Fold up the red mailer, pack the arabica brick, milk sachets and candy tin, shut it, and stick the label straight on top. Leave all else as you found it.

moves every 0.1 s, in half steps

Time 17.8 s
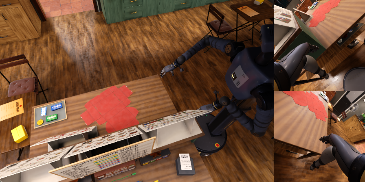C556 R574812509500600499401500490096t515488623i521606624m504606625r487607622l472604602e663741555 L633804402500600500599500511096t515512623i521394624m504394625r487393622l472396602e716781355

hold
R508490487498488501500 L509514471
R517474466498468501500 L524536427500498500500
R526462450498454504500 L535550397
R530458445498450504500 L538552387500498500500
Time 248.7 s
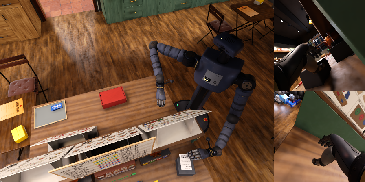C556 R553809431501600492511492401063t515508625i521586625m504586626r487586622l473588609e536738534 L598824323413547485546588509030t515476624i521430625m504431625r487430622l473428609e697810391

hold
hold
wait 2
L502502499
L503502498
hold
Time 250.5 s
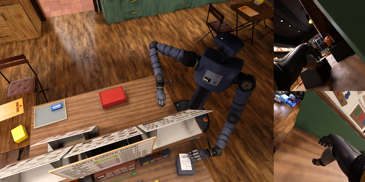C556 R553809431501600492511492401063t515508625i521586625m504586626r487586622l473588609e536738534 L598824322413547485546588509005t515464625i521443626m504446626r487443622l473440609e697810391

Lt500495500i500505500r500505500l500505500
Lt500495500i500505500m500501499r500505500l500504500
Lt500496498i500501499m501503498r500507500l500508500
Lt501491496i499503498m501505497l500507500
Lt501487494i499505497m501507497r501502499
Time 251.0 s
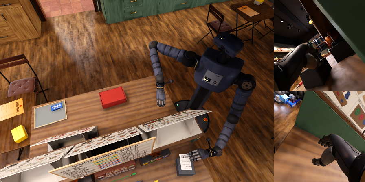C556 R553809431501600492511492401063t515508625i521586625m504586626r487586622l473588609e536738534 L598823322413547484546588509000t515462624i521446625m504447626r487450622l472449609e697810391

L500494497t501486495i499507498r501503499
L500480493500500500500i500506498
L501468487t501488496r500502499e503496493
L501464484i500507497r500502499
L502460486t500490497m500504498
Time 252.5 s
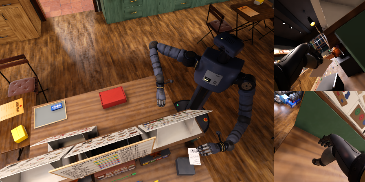C556 R553809431501600492511492401063t515508625i521586625m504586626r487586622l473588609e536738534 L609793326413547484546588509000t516458624i521446625m504449625r488453621l473450609e716805386

L574492546e578500541
L573492544e575496540
L573492544502500499500e570494544
L574492543
L574492543
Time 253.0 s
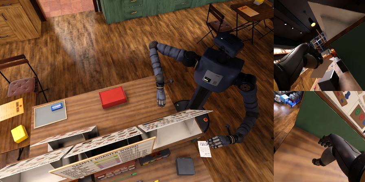C556 R553809431501600492511492401063t515508625i521586625m504586626r487586622l473588609e536738534 L629791338414548483547588510000t516458624i521446625m504449625r488453621l473450609e737804397

L573492544499500498500
L573492544
L574492543
L574492543502500499500e545484571
L571494541
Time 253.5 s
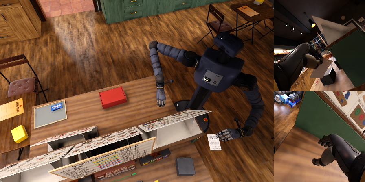C556 R553809431501600492511492401063t515508625i521586625m504586626r487586622l473588609e536738534 L649789350415549483548587510000t516458624i521446625m504449625r488453621l473450609e752799414

L563494537t499491496i500509496
L550496529
L534498517
L517500507500500500500i499507497
L507500503
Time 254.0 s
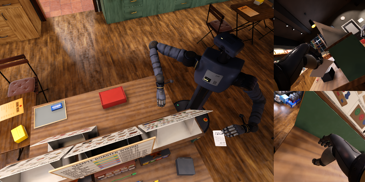C556 R553809431501600492511492401063t515508625i521586625m504586626r487586622l473588609e536738534 L658788355415550483549587510000t516459623i521448625m504449625r488453621l473450609e758796426

hold
hold
hold
B498500503
B495500507
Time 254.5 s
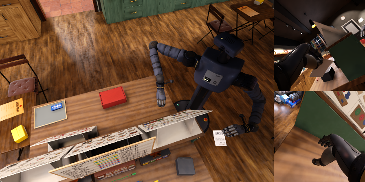C556 R554809431501600492511492401063t515508625i521586625m504586626r487586622l473588609e536738534 L659788356415550482548587510000t516459623i521447625m504449625r488453621l473450609e758796426

B491500513
B487500518
B483500524
B479499529
L503500500 B475499534
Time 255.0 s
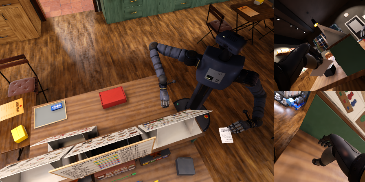C556 R562809429502600492520492402063t515508625i521586625m504586626r487586622l473588609e536738531 L674788363417550475547587515000t516459623i521447625m504449625r488453621l473450609e765796440

R502500499 B472499538
B469499542
B466498548
B462498552
R501498502 B459498555
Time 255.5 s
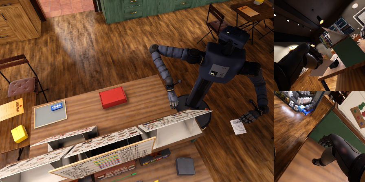C556 R580809428503600492536492407063t515508625i521586625m504586626r487586622l473588609e536738523 L702788382422550461544587523000t516459623i521447625m504449625r488453621l473450609e778796472

B456498559
B453497564
R500500500 B450497568
L501498502 B448497571
B446496574
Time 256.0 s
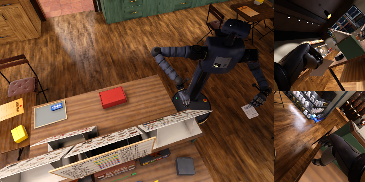C556 R606809433505600493558492419063t515508625i521586625m504586626r487586622l473588609e540738514 L735788418434549443537587533000t516459623i521447625m504449625r488453621l473450609e786796522

B444496577
B443496578
B441495580
L498500501 B439495583
B438495584
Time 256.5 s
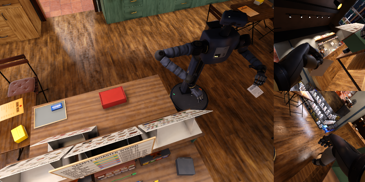C556 R635809446507600495580492440063t515508625i521586625m504586626r487586622l473588609e547738504 L762788471454550426526587542000t516459623i521447625m504449625r488453621l473450609e780795585

B438495585
B437494587
R500500500 B436494586
B436494586
B436494585
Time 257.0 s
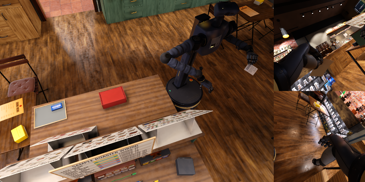C556 R660809470508600498595492469063t515508625i521586625m504586626r487586622l473588609e558738496 L772788534480549415511587548000t516459623i521447625m504449625r488453621l473450609e752795647

B436494586
B436494585
B437494584
B439495582
B440495580
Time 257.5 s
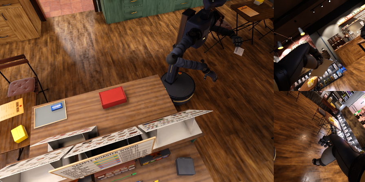C556 R675809499508600500600492500063t515508625i521586625m504586626r487586622l473588609e570738492 L761788596508549413495587549000t516459623i521447625m504449625r488453621l473450609e706795698

B441495580
B443495578
R499500498 B445495574
B447496570
B449496566
